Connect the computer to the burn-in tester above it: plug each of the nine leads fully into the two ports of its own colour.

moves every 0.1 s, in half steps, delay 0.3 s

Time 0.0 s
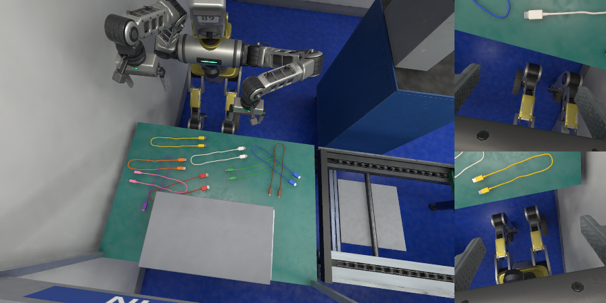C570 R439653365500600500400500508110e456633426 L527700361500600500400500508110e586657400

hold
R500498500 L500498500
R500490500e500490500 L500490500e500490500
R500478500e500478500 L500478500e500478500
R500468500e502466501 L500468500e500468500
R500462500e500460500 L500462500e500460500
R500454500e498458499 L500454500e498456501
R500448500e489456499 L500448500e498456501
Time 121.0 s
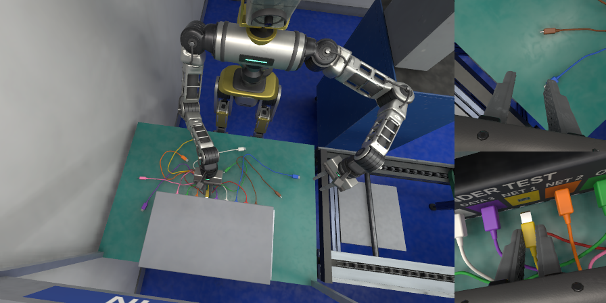C570 R488732286494587450401500512014e466707376 L596697292470594484455500589034e653651360

R498500484
R497500480
R497500474
R496500468
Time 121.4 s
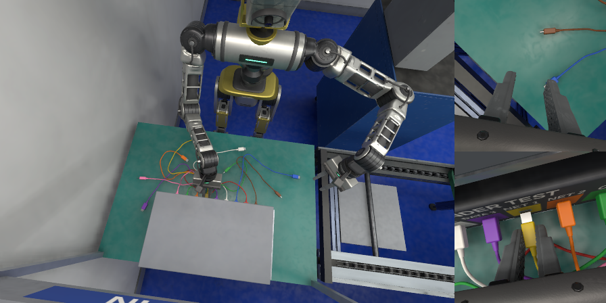C570 R488732283494587451401500512014e466706375 L596697292470594484455500589034e653651360

R495500466
hold
hold
R498500486
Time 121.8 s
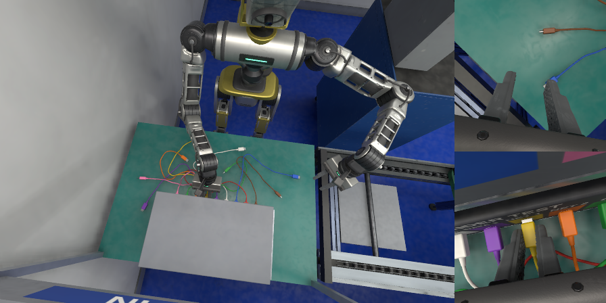C570 R487731280494588452401500512014e467704371 L596697293470594484455500589034e653651360

R499500496
R501500502
R502500506
R502500506
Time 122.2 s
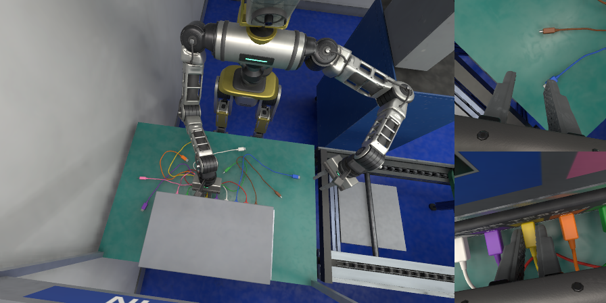C570 R487732280494588452401500512014e467704371 L596697292470594484455500589034e653651360

hold
hold
R502500506500498500511
hold
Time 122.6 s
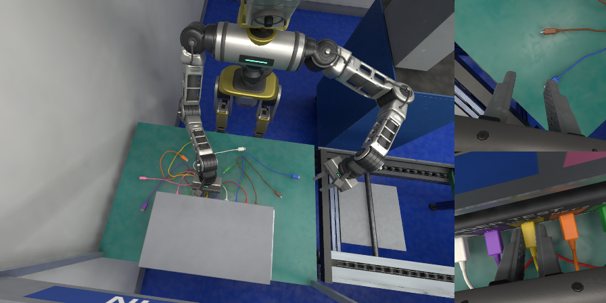C570 R487732280494587450401500512014e467705372 L596697292470594485455500589034e653651360

hold
hold
R500492506
R502476514
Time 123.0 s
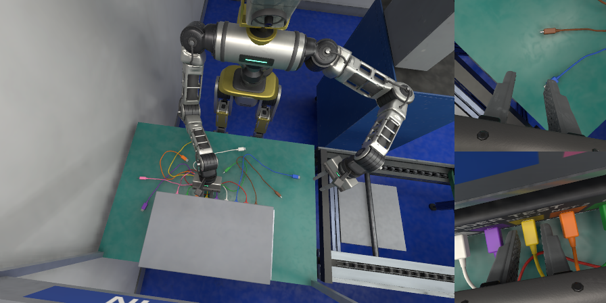C570 R487732281494586450401500511025e467705373 L596697292470594484455500589034e653651360

R512460522500502500503
R529448525
R551450522
R572464508
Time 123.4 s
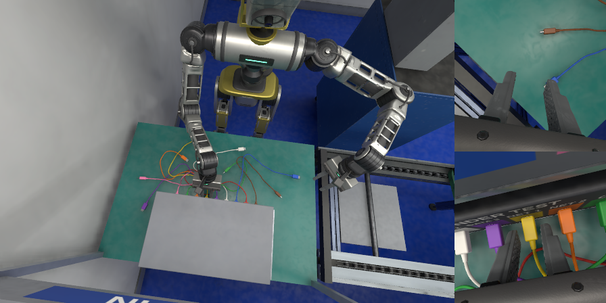C570 R488728283494586450401500511026e467705374 L596697292470594484455500589034e653651360

R580484496500500500505
R573504487
R553518482
R526524481
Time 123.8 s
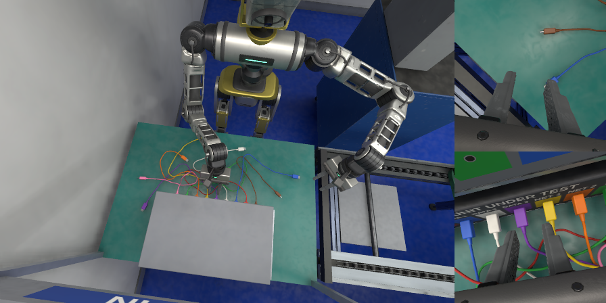C570 R498720286494586450401500512028e472705371 L596697292470594484455500589034e653651360

R507520486
R500510494
hold
hold
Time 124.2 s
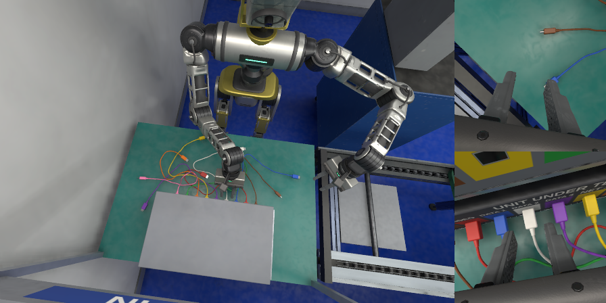C570 R509723282494587450401500512033e480703368 L596697292470594484455500589034e653651360

R498512494
R496524486
R498530484
R498528484
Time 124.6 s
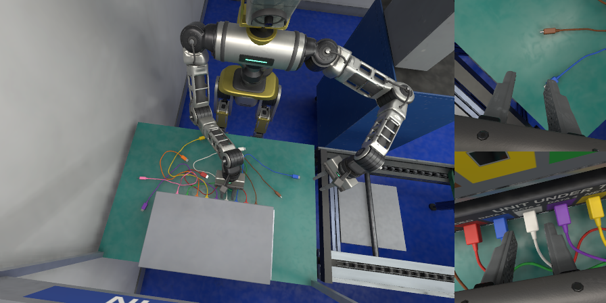C570 R509724282494586450401500512033e480703368 L596697292470594484455500589034e653651360

R498522486
R497516490
R499508496
hold
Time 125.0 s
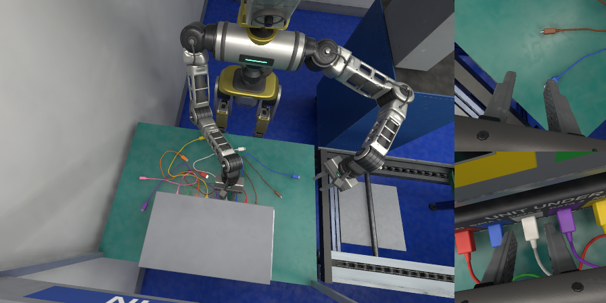C570 R509730278494586450401500512033e480702367 L596697292470594484455500589034e653651360

hold
R500500500500500500467
hold
hold
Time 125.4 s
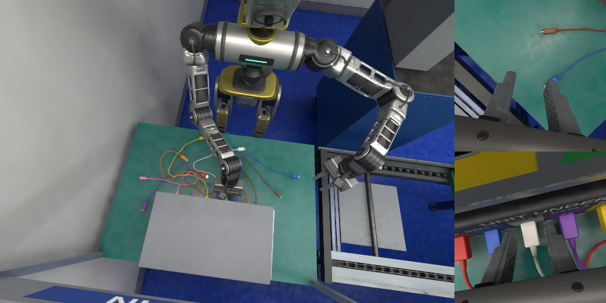C570 R509731278494586450401500512033e480702367 L596697292470594484455500589034e653651360

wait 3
R499500498502500499500
R499500498504500501500
R498500494
R499500488
